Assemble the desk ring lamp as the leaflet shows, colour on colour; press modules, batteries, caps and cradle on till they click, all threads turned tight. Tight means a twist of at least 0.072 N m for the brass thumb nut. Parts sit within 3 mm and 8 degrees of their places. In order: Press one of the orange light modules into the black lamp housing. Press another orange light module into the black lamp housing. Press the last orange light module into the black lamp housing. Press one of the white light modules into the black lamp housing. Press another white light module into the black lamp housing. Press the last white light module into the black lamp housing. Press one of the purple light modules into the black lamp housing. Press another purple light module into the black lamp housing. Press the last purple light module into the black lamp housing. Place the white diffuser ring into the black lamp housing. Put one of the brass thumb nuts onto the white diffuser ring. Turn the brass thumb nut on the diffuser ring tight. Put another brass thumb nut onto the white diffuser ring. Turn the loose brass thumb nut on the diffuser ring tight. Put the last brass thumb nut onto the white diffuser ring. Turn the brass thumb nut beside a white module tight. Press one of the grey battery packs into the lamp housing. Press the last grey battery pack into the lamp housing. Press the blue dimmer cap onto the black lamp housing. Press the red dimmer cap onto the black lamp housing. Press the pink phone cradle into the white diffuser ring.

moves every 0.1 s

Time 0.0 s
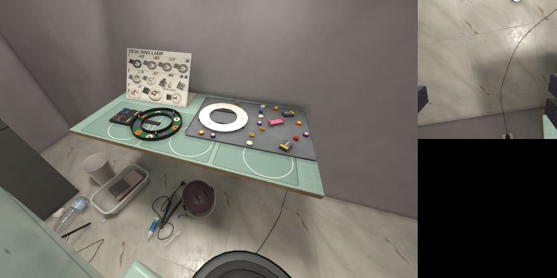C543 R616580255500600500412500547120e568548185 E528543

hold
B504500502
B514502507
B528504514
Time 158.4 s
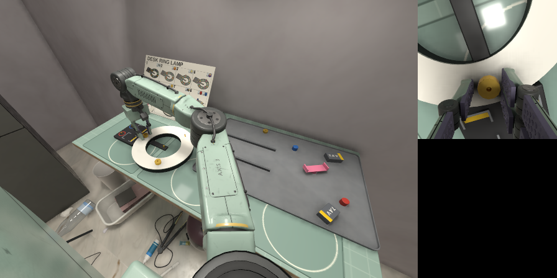C543 R428620387500600500434500425032e500571334 E528543

R500501500500440500500
R500500500500441500500
R499500500500440500500e501500499
R499500500500440500500
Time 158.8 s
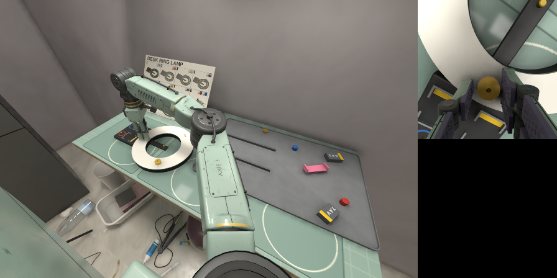C543 R427620387500600500517500401032e500571334 E528543

R500500500500440500500e500500500
R500500500500441500500
R500500500500440500500e502499499
R500500499500441500500
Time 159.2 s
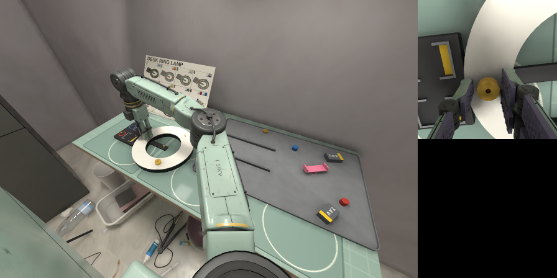C543 R427620386500600500587500451032e499572334 E528543

R500500500500454500481
R500500500500477500500
hold
R500500500
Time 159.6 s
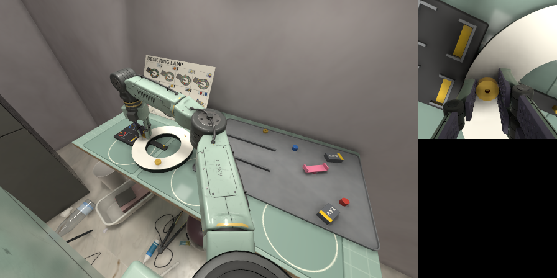C543 R427620386500600500600500492024e499572334 E528543

hold
hold
hold
hold
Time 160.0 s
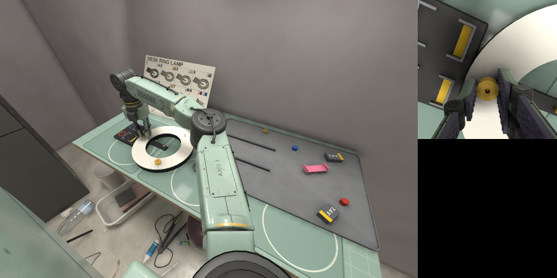C543 R427620386500600500600500492023e499572334 E528543

R500500500500513500500
R500500500500537500500e502497499
R500500500500554500500
R500500500500558500500
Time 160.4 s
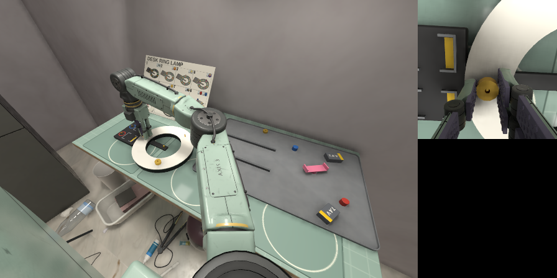C543 R427620386500600500585500447023e500572334 E528543

R500500501500558500500e499500500
R500500501500559500500
R500500501500560500500e501496499
R500500501500560500500
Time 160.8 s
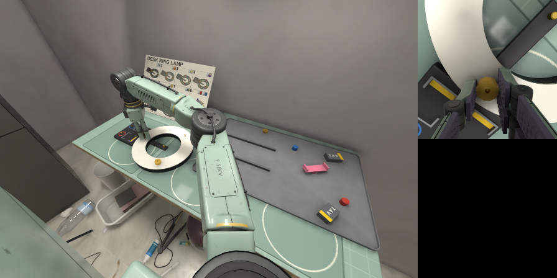C543 R427620386500600500513500401023e500571334 E528543

R500500501501559500500
R500500501501560500500e502500500
R500500501500559500500
R500500501500560500500e499497500
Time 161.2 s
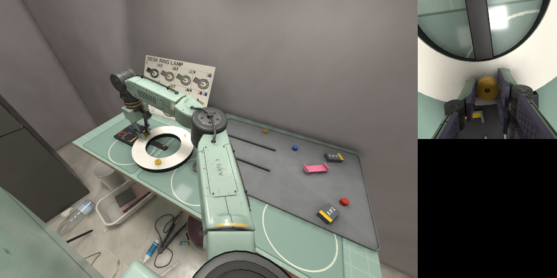C543 R427620386500600500432500427022e500572334 E528543

R500500501500560500500
R500500501500559500500
R501500501500560500500e501498500
R501500501500560500500
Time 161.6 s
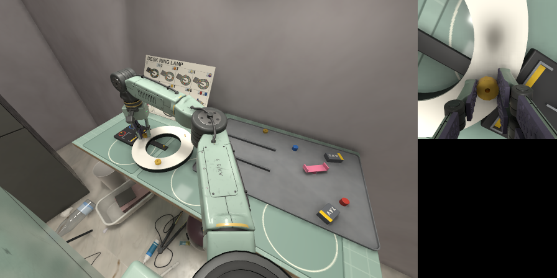C543 R427620386500600500400500507022e500571334 E528543

R501500501500559500500
R500500501500559500500e499497500
R500500501500560500500
R500500501500559500500
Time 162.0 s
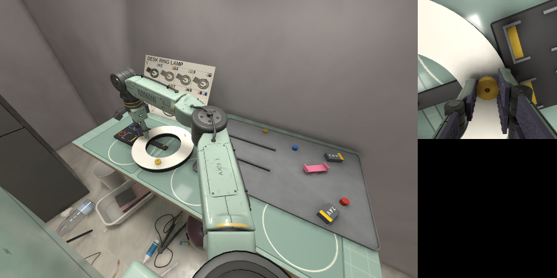C543 R427620386500600500443500582022e500570334 E528543

R500500501500560500500e500498500
R500500501500560500500
R500500501500546500500
R500500501500522500500
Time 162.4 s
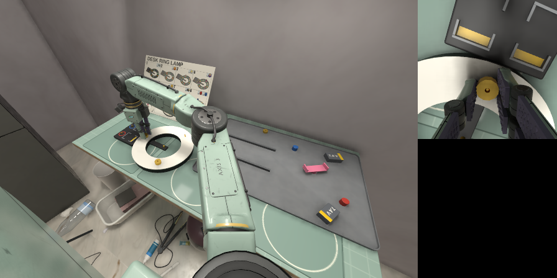C543 R427620386500600500519500598022e500570334 E528543

R500500501500508500500
hold
R500500501500501500500
R500500501500500500510
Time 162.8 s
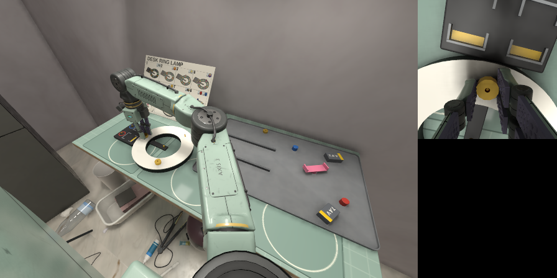C543 R427620386500600500526500597022e500570334 E528543

R500500501500500500508
hold
hold
R500500500500488500500e501496499
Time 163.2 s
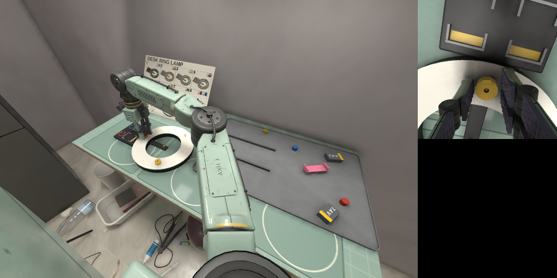C543 R427620386500600500526500597031e500570334 E528543

R500500500500467500500
R501499500500452500500
R501500499500448500500e500501501
R500500500500447500500
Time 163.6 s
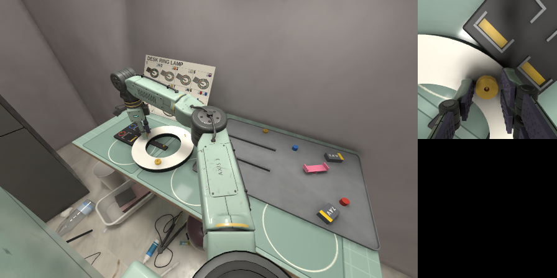C543 R428620386500600500465500594031e500570334 E528543

R500500500500448500500
R500500500500447500500e500500500
R500500500500448500500
R500500500500459500482
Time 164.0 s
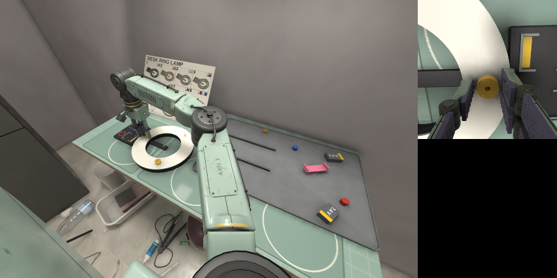C543 R428620386500600500409500542031e500570334 E528543

R500501500500481500500
R500500501500495500500
hold
hold
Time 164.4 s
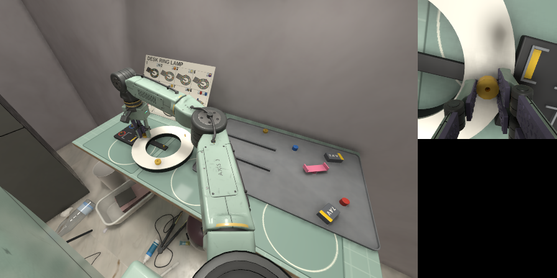C543 R428620386500600500403500525023e500571334 E528543

hold
hold
hold
R500500500500508500500
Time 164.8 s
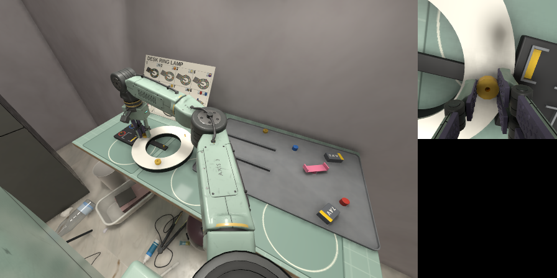C543 R427620386500600500403500525022e500571334 E528543

R500500500500522500500e502496499
R500500500500524500500
R500500500501514500500
R500500501501505500500
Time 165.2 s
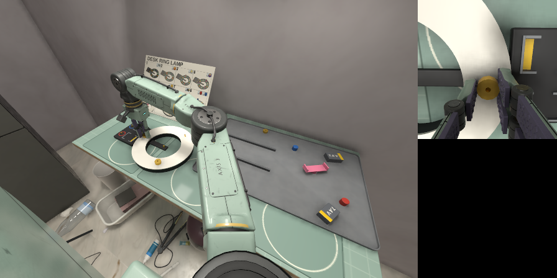C543 R428620386500600500412500548022e500570334 E528543

hold
R500500501500501500500
R500500501500501500511
hold
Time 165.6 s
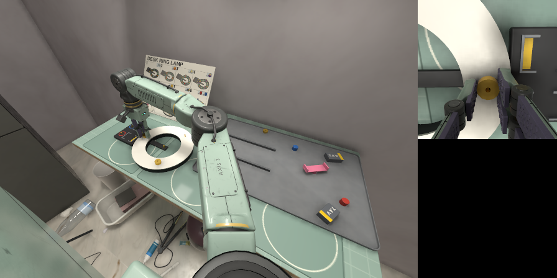C543 R428620386500600500413500549024e500570334 E528543

hold
hold
hold
hold
R501494500500499500500
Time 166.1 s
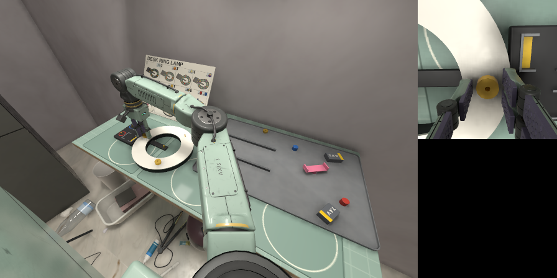C543 R428620386500600500413500550034e500570334 E528543

R504484500500497500500
R516478501500490500500
R534479503500481500500
R549485505500473500503
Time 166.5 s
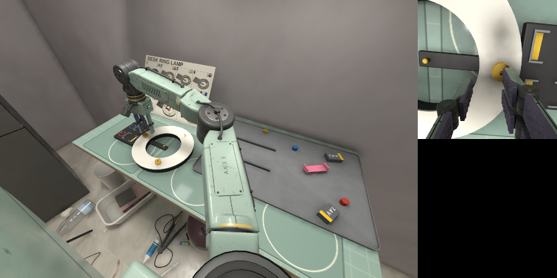C543 R435612387500600501407500536033e507567334 E528543

R556492506499468500500e548498497
R559498506499466500500e548499495
R561500506500465499500e547501493
R561501505500465499500e545503491
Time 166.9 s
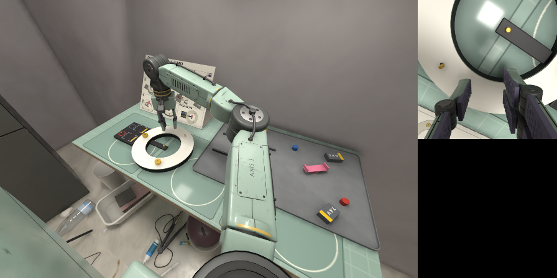C543 R460610389500600501401500487036e528567332 E528543

R560500506499465500500e543503488
R559500506499465500500e539503487
R560500506500465499500e536502486
R559501506500466499500e533502485
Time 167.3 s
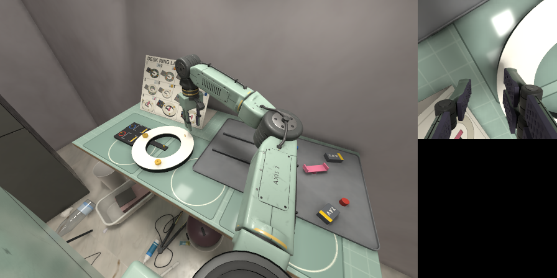C543 R486610392500600500421500439036e545568326 E528543

R559500506500466499500
R559500505500466500500
R560500505499465500500
R560500506500464499500e523500485
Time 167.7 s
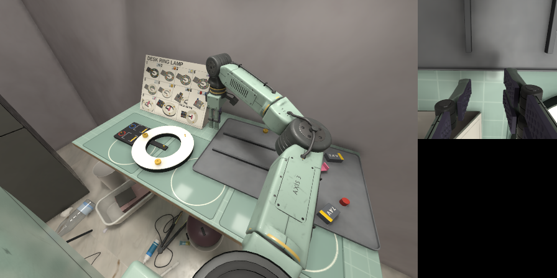C543 R512610394499600500461500408036e558570319 E528543

R558500506500465499500e520498485
R559500506500466499500e517500487
R560500506500466500500e515501488
R558500505500465500500e512498490
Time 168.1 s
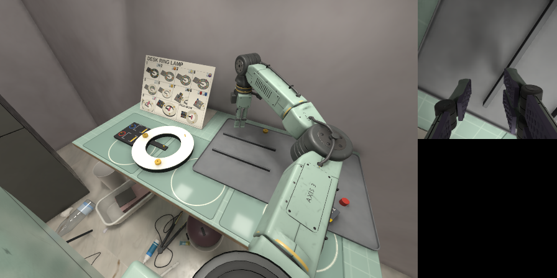C543 R538610397499600500511500401036e566570314 E528543

R560500505500465499500e509498492
R557501506501467499500e506498495
R554503506501468500500e503498498
R543506504500474500500
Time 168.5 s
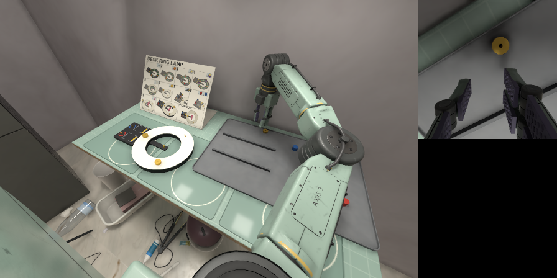C543 R562611399499600500557500418036e569569311 E528543

R529509503500483499500
R517510504501491499500
R511508504497496502500
R507506502
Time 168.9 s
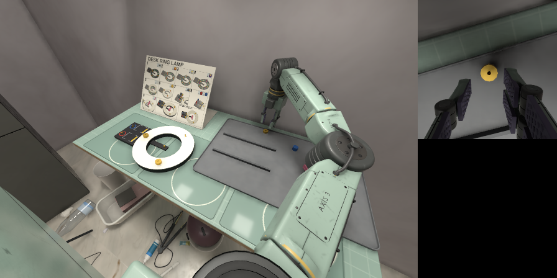C543 R570613400504600506571501430036e573571308 E528543

hold
R504505501493501505500
hold
R504504501
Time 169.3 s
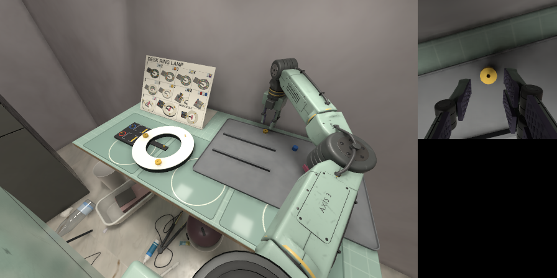C543 R570614400505600507572501431036e573571308 E528543

R504510501
R503521502
R503531501
R503536502
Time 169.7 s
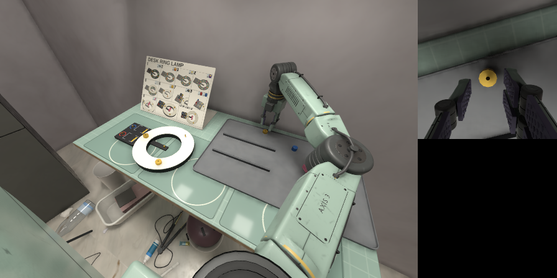C543 R571618401505600508571502430036e574574308 E528543

R502529502491501505476
R500501501499500501500
hold
R499500500497500502508
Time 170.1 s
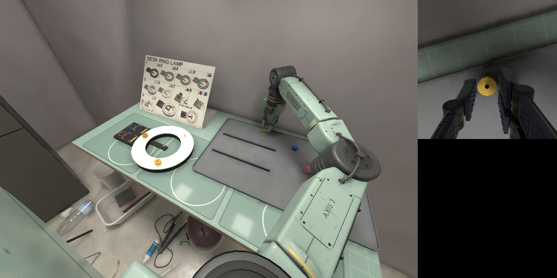C543 R571619400506599511572503430021e575575305 E528543

hold
R499500500
hold
hold
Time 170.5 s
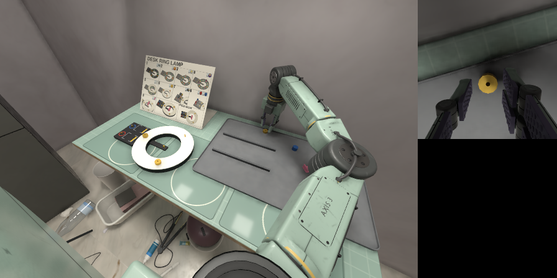C543 R570619400505599509571503430037e575575306 E528543

R497498495496504502500
R494496489494509503500
R492494487494512504500
R492494487495514504500
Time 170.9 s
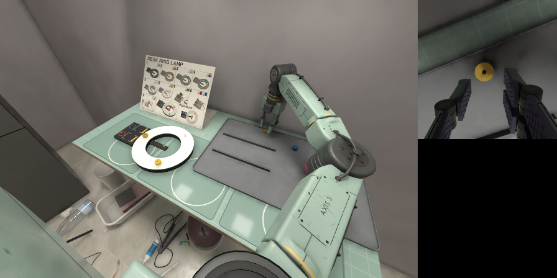C543 R568618397502600503563501422037e574574307 E528543

R494495490496521503500
R496496494497528501500e499496501
R498496497497535500500e497495502
R500496500498540500500e497497501
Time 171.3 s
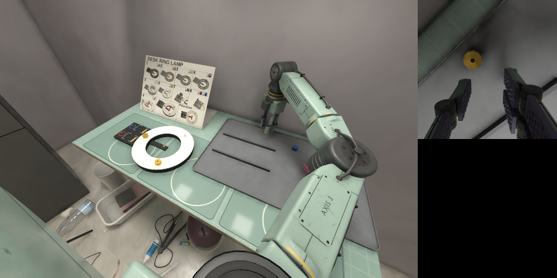C543 R567616394500600498528498404037e574573307 E528543

R501498502499544500500e497499503
R502498503500544499500
R502498503500545499500
R503498504499546499500e495498505
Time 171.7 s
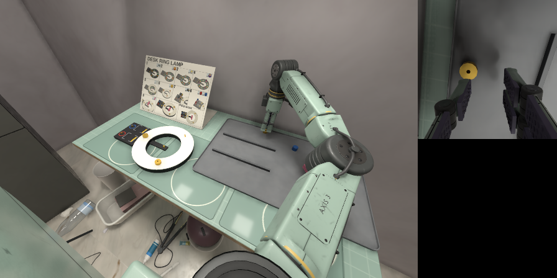C543 R567615395499600498462498407037e573573308 E528543

R503500505499546499500e495496504
R503500506500545499500
R504500507500545499500
R504500507499545499500
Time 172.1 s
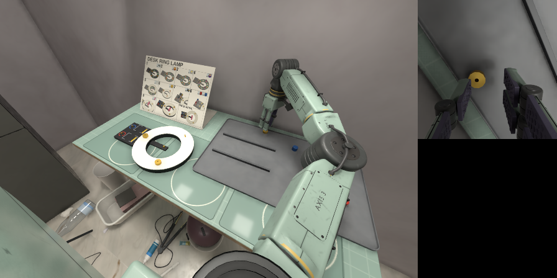C543 R569615397499600498412498452037e570573310 E528543

R504500507499544499500e492497506
R503500506500539498500
R502500504500530499500
R501500503500520500500
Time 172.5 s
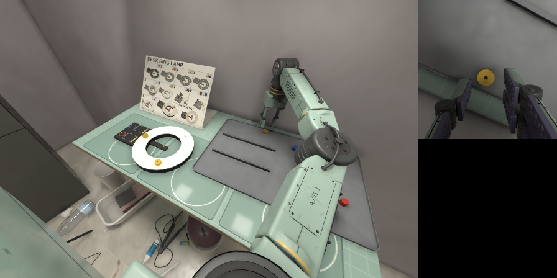C543 R570615400499600498400499508037e567572313 E528543

R501500502500511499500
R501500501500505499500
hold
hold
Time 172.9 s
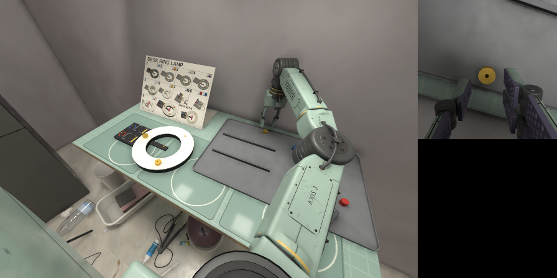C543 R570615400499600498402500519037e567572313 E528543

hold
R500511499501497500500
R500523498501495500500
R500527499501496500500
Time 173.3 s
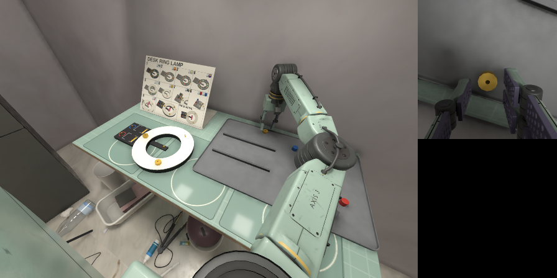C543 R570621400499600499401500514037e569575312 E528543

R499522500500497500476
R500513499500499500500
R500504500
hold
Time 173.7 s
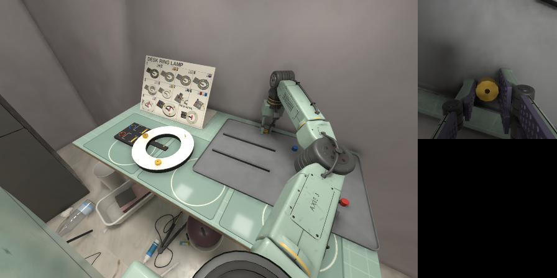C543 R570626400500600499401500513023e570579311 E528543

hold
hold
hold
hold
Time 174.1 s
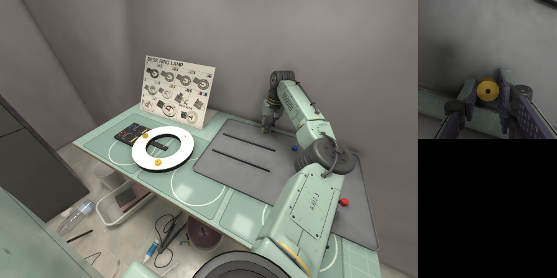C543 R570626400499600499401500513023e570579311 E528543

R500498500e500495500
R499489500500499500500
R496477499500495500500
R485468498500484500500
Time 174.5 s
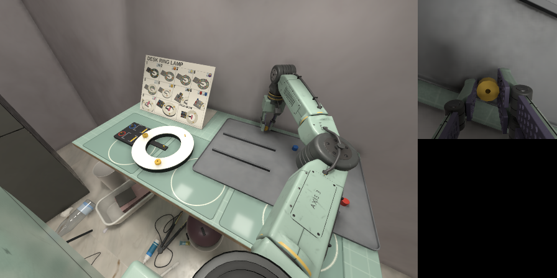C543 R569619400499600499400500507022e569575311 E528543

R474468497500472500500
R466478495500463500500e499489499
R462489494500458501500e500494499
R460496494500456501500e499499501
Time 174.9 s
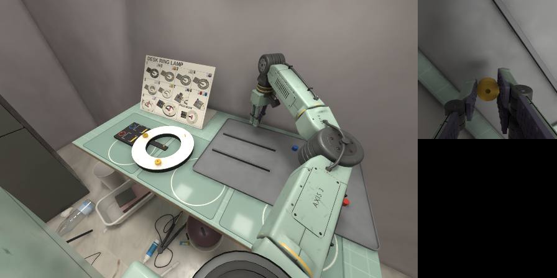C543 R554610397500600499412500452022e569570311 E528543

R460499494499457501500e496502504
R459500494500456501500e496498504
R458500494500455501500e495492503
R460499494500457501500e493493505
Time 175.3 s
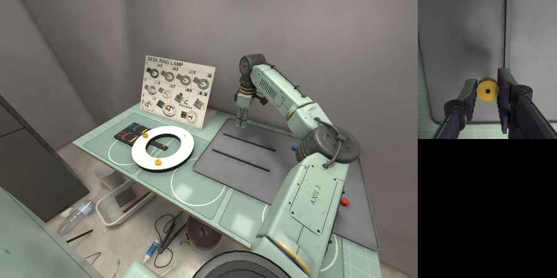C543 R536610395500600499461499408022e567569312 E528543

R459499494500456501500e492498506
R461500495500457501500e491501507
R459500494500456501500e489502509
R459500494500456501500e488502509
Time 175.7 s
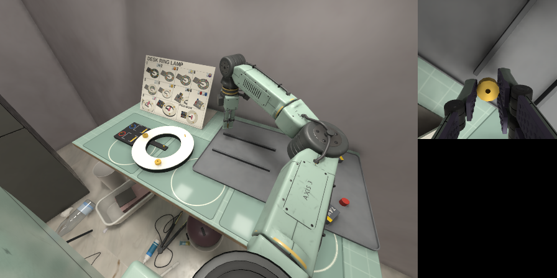C543 R518610392500600499525499403022e563569316 E528543

R460499494500457501500e485501512
R461499495500456501500e485496510
R460500494500456501500e484489509
R460500494500457501500e483492509
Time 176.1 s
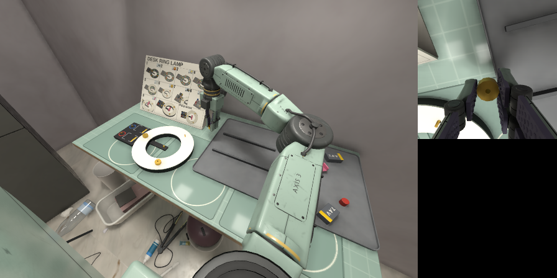C543 R501610390500600499579499438022e557567320 E528543

R461499494501457501500e483499510
R459499494501456501500e480502512
R460500494500457500500e478503512
R463500495500459501500e478501511
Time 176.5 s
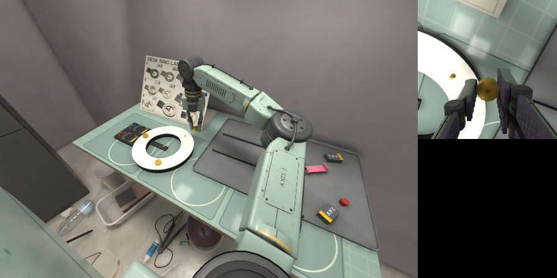C543 R484610387500600499600500499022e548567325 E528543

R466500495500463501500e480501509
R474501496501472501500e485502507
R483501497501482500500e489501505
R492501499500490500500e495501502
